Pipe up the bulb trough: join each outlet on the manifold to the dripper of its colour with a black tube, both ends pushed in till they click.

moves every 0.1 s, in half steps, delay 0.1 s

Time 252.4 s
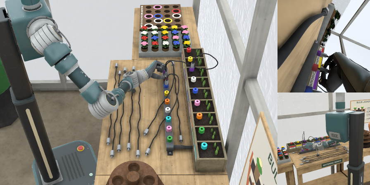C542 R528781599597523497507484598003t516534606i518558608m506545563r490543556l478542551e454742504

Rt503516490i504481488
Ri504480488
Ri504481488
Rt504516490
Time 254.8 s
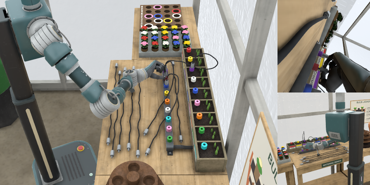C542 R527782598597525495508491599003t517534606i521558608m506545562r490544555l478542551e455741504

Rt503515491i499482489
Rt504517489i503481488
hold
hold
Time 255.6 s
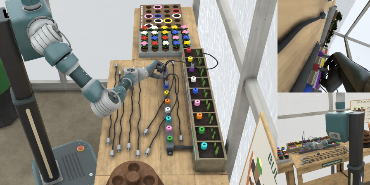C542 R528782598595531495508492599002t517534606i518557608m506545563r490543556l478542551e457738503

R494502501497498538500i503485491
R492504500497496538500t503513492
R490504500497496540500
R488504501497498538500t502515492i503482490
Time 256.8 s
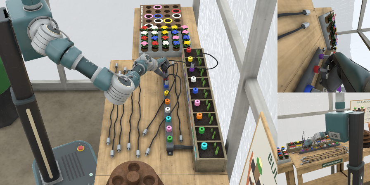C542 R527784598565576495509500600003t515533607i518558609m506545563r490543555l478542551e471720503

hold
hold
hold
R488520495500500502500
R486524495502500501500
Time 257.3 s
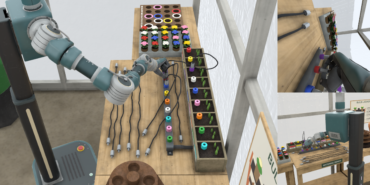C542 R527785598565576495508499600003t515533607i518558609m506545563r490543555l478542551e471720503

R486528495502500501500
R486532495503500503500
R486534495503500503500
R488534495502500501500e491512498
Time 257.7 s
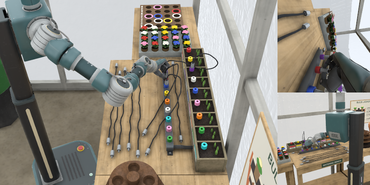C542 R527786598565576498508496600003t515534607i518558610m506545563r490543555l478542551e470722502

R488532493502500501500
R488536493
R488536493501500504500
hold
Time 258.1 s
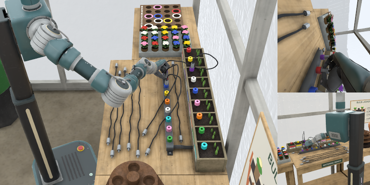C542 R527786598566575500508493599003t514534606i518558610m506545563r490543555l478542551e469722501

hold
R491518498
R496502501
R496496501
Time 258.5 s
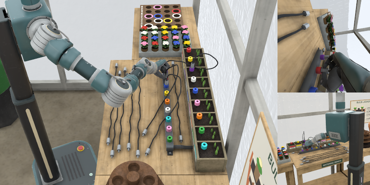C542 R527786598565576500508492599003t514534606i518558610m506545563r490543555l478542551e469722501

R496492501
R496492501
Rt504516490i504481487
hold
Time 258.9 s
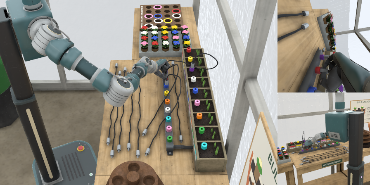C542 R527786598564577500508494599003t516533607i518557610m506545563r490543555l478542551e470721501

hold
hold
R494492501
hold
hold
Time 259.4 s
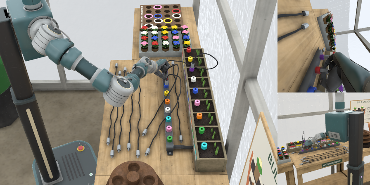C542 R527786598564576500508494599003t516533607i518557610m506545563r490543555l478542551e470721501

Rt503515491i503484489m500500501r500500501
Rt502507496i501494494m500499505r500498503l500499501
Rt502497498i499506497m500499509r500498506l501498506
Rt501493501i498510498m500501508r500498509l501498505
Rt501492501i499510498m500500503r500499509l500499504
Rt500495500i499507500m500500502r500500507l500500502
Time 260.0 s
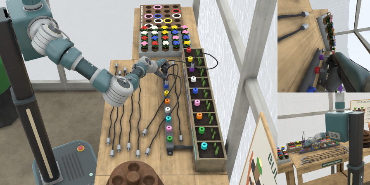C542 R526785598565576500508493599007t517531606i518562607m507544570r490540561l479539555e470721501

Rt500499499i500502500m500499503r500500505l500500502
hold
R496496501r499501503l500500502
R488488501
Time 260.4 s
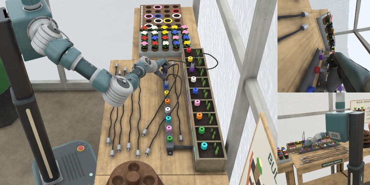C542 R526785598565576500508493599015t517526607i517568607m507544574r490539567l479539558e470721501

R484482500
R480478501r500501500
R469472501r500500499
R451462502r500500498
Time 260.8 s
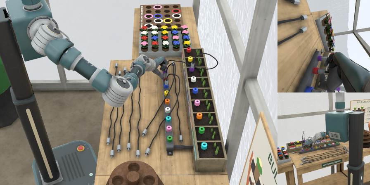C542 R524782598565576500508493599015t517526607i517568607m506544574r489540569l478539559e470720499

R436452499
R428446499r500500498
R440456500
R469480501
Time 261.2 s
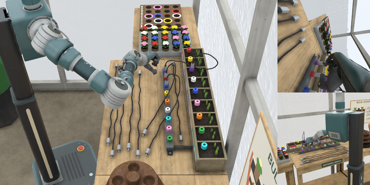C542 R512772598564576500508493599014t517526607i517568607m506544574r490541567l478539559e468718495

R492496502
hold
hold
R497484488479490507500
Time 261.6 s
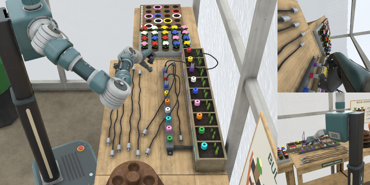C542 R509770598564577500508493599014t517526607i517568607m506544574r490540566l478539559e468718494

R496470476459482518500
R496460468450480525500
R494462467451480526500
R493458463454482530500
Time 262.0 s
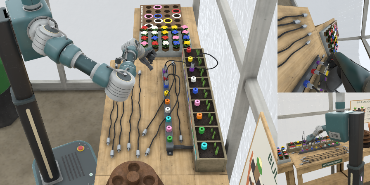C542 R508765593557581488498516599014t517526607i517568607m506544574r490540566l478539559e474707496

R492458459455484534500
R493458454459484535500
R492458450463484536500
R494464442468484539500
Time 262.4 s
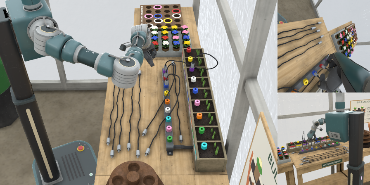C542 R507757584541585468480543588014t517526607i517568607m506544574r490540566l478539559e479695500

R492472434471484540500e505474503
R491482422475484541500
R491490414479482542500
R491502403486480543500
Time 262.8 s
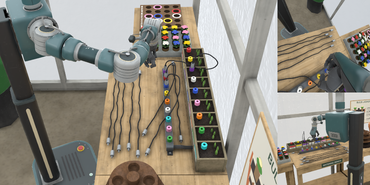C542 R506752572524586455460551576014t517526607i517568607m506544574r490540566l478539559e480690500

R491512397490478544500
R490526391493478545500
R490540391496476544500
R489558396502474541500e487522482
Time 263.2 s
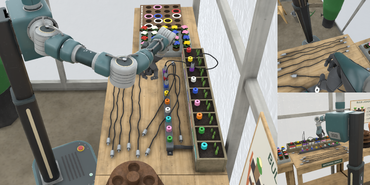C542 R503754548501586449432538562014t517526607i517568607m506544574r490540566l478539559e477692494

R490572401507474535500e488522486
R491582412513476528500
R493590421519480520500
R493592436526484514500
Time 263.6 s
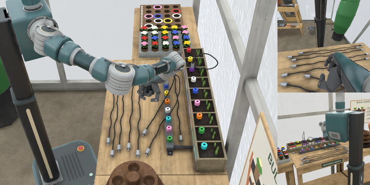C542 R500768527487587452414515550014t517526607i517568607m506544574r490540566l478539559e473697490

R494586450527488510500
R495554472517492504500
hold
hold
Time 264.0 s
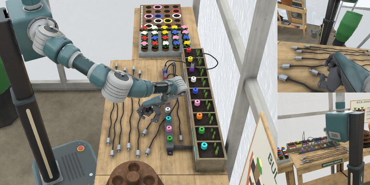C542 R499785516483593466410499543014t517526607i517568607m506544574r490540566l478539559e471704489

R499498502
hold
R498502499
R493516489
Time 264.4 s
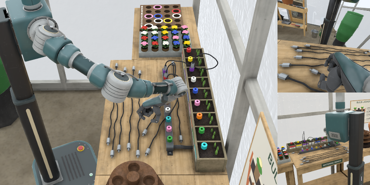C542 R499785516484593466410500543014t517526607i517568607m506544574r490540566l478539559e471704489

R488532478500496500500
R487540472
R488540476500496498500
R490536486
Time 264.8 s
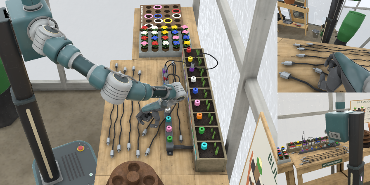C542 R498791512484593466409500541014t517526607i517568607m506544574r490540566l478539559e470706489

R495528495
R504516499
R510506498
R511500495
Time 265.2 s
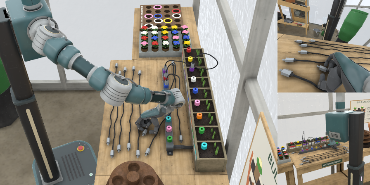C542 R498797510485593466408500540014t517526607i517568607m506544574r490540566l478539559e470709490

R509500496e510500514
R505502497
R500506502
R491510504
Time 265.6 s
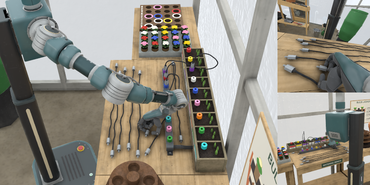C542 R500798509485593465408500540014t517526607i517568607m506544574r490540566l478539559e471709492

R487512505i500499501
R488508503
hold
hold
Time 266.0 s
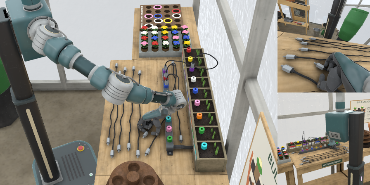C542 R499799510486593465408501540015t518525607i518567607m506544574r490540566l478539559e471709492

Ri499501501
hold
R494504501t498502500i499502501
R494488510500500502500
R496468517
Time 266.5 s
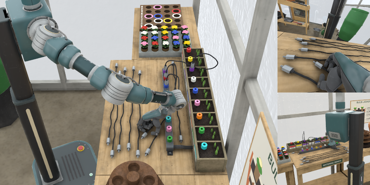C542 R499799510486593465408501540015t518526607i517567608m507544574r490540566l478539559e471709492

R499452523t499501499
R499448521i500499500
R501450520t501499500i500499499
R501454520
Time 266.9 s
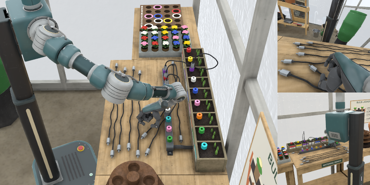C542 R499791514485593466408500540014t516527606i517568608m507544574r490540566l478539559e471706490

R501470514
hold
hold
hold
R490510486500514500500
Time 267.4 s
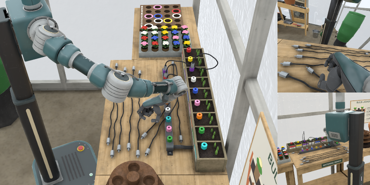C542 R500785516485593466408500540014t517526606i517567607m507544574r490540566l478539559e471704489

R485522473500530500500
R485526463500538500500
R486526466500538500500e485502479
R486526466500536500500
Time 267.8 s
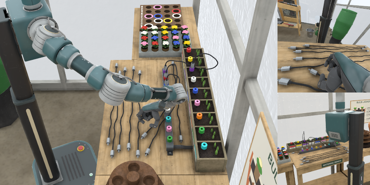C542 R498789512479593469417500555014t517526606i517567607m507544574r490540566l478539559e468705486

R486526468500534500500
R489528480502522500500
R494532493
R497530503
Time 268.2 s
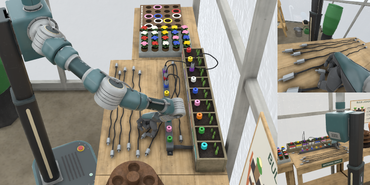C542 R495794506473593474431500572014t517526606i517567607m507544574r490540566l478539559e465706482

R497524503
R499514502
hold
R496506499500500500500t498500500
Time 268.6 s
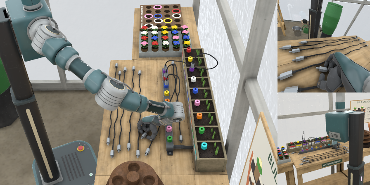C542 R495799506473593475432500573014t519526606i517567607m507544574r490540566l478539559e465709484

hold
Ri500501501
Rt498503501i500498501
Rt499505501i501496501
Ri500496501
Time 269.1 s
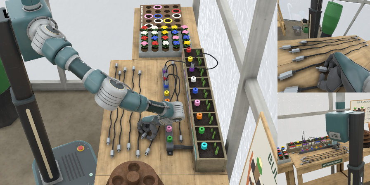C542 R495799506474593475432501573014t519526606i517567607m507544574r490540566l478539559e465709484

R496506501500498502500i500495500
R494506501t499504500i500495500
R492506502500496502500i501495500
Rt498499499i500495500
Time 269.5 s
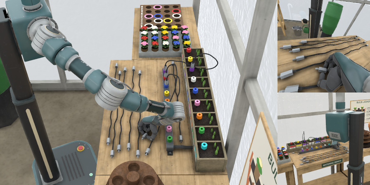C542 R496799505473593474431501573009t519528607i518561608m507544574r490540566l478539559e465709484

Rt498499500i500495501
R494502501t499504499i501497499
R496492499500498500500t500513496i502491495m500500497r500500497l501500498
R496478501t501521491i503485490
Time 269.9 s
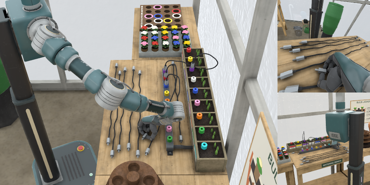C542 R495799505474593474431500572007t519529607i519557608m507544574r490540566l478539559e465709484

R500458510t501521489i503483489m500500497l501501497
R509442518t501517492i502487493m500500497r500500497
R512436522t500511495i501490496m500500497l501500498
R511440520t500508496i501492496m500500497r500500497l500500498e510476500
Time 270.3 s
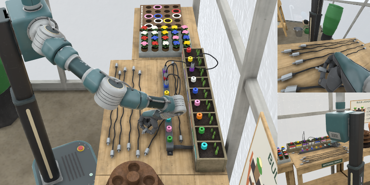C542 R496792507474593474430500572003t518532606i519557607m507544571r490540563l479540556e465705482

R505462513m500500497r500500497l500500498
Rm500500497l500500498
R498498500m500500497r500501497l500501498
hold
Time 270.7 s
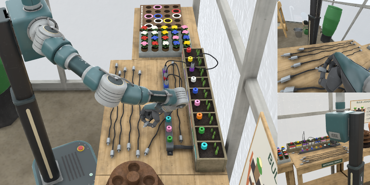C542 R498784510474593474430500572003t518533607i519557608m507544567r490540560l478540554e466701481

R498496509501500498500m500500497r500501498l500501498
R503478547504508484500
R509458586509516471500m500501498r500501498
R512448606511518462500
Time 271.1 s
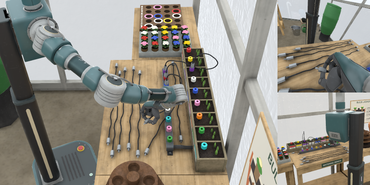C542 R500782516479595477433504574003t518533607i519557608m507544563r490541557l478541552e465701480

R512448608513520460500t501511494i502489494r500501499
R513448610513520462500t500513493i502488493r500501499
R513448610513520462500t501515491i503486491
R512450608513520462500t501516490i502484490e501482498
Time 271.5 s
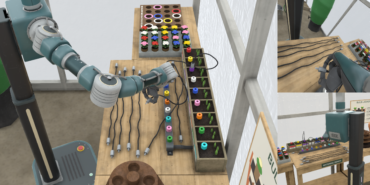C542 R504771539504599486446514583003t518533607i520557608m507545562r490542556l478541551e462696475

R512450608515520461500t502518489i503483489
R514452608513518460500i504482488
R516456609513518460500t501518489
R524462607513520460500
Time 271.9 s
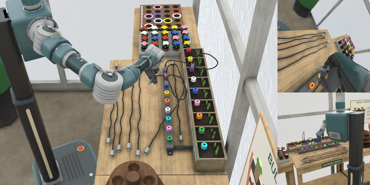C542 R509761562531595492463519591003t519533606i519557607m507545562r490543556l478541551e464694477

R530470606513520462500
R540480605513520462500
R548486605513520462500
R552492605513520460500
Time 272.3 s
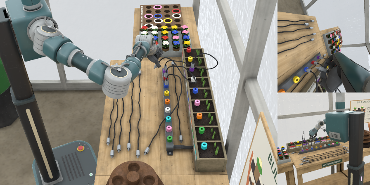C542 R518755585555583495482518597002t519533606i519557607m507545562r490543556l478541551e471697487

R556496604513520460500
R558496603513520460500
R558498603513520460500
R558498603513520460500
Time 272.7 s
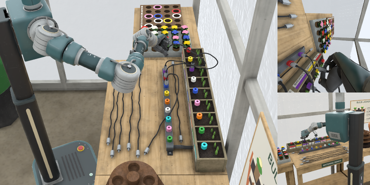C542 R531753607575566493500511599002t519534606i519557607m507545562r490543556l478541551e478706505

R558500601513522460500
R558502593511522460500e491554615
R555504583511520460500e484546611
R553510563507514469500
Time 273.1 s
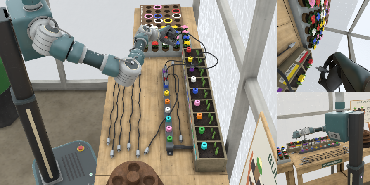C542 R542752625588547487514501599002t518534606i519557607m507545563r490543556l478541551e479719528

R547516542504508483500
R548520519
R545524507500502498500
R544524502
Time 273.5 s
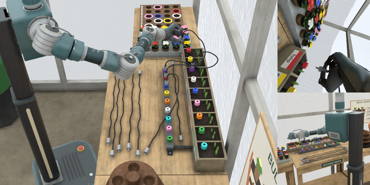C542 R554754636592534483520495598002t519534606i519557607m507545563r490543556l478541551e476723544

R537522499t501516490i504483489
R522514499t500512493i503487492m500501499r500501499l500501499
R506506499t499507496i502491495
hold
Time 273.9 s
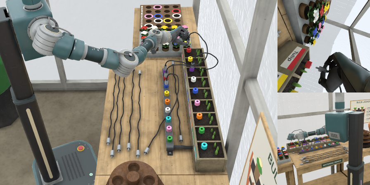C542 R561758636592534483520495598003t518533606i518557607m507545562r490543555l478542551e475723548

hold
Rm500500501
hold
R498500500
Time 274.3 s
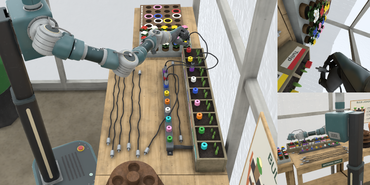C542 R561758636592534483520495598003t518533607i519558608m507546562r490543555l478542550e475723548

R502504501507500496500
R507510502515500492500
R509516502515502492500
R506516501513500493500
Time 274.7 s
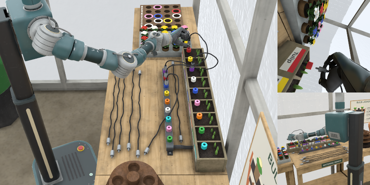C542 R562760636593532485520488597004t518533607i519558608m507546563r490543555l478542550e474725549

R500512502
R498510499
R496506501
R496506501
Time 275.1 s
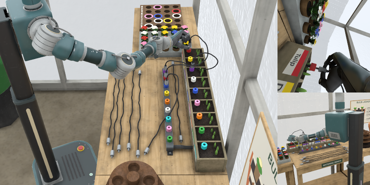C542 R563763636594531486520484597003t518533607i519558608m507546563r490543555l478542550e472728551

R498508500
R498510500t501508495i502490494r500500501
Rt502510494i502488493
Rt502512494i502486492
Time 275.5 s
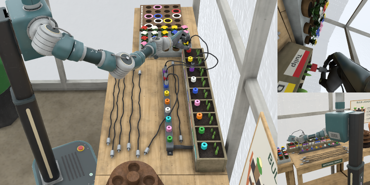C542 R563764636594531486519484597003t517534606i520558607m507546563r490543555l478542550e471728552

Rt502514493i500485491
Rt503515492i500483490
Rt505517490i504482488
hold
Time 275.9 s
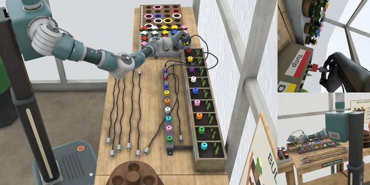C542 R563764636594531486519484597002t516534606i519557607m507546563r490543556l478542550e471728552

R498504499499500502500t505516491i504483489
R496504499488500511500i503484490
R494506499478500520500t504515492
R494506499480498528500t503514493i503485491
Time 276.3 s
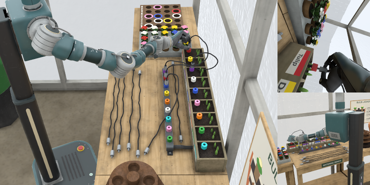C542 R563764636593535485520489597002t517534606i519557607m507546563r490543556l478542550e472727552

R494506499488498534500t503514493
R493506498497498538500e525454502
R493506498504500540500
R493506498506500540500
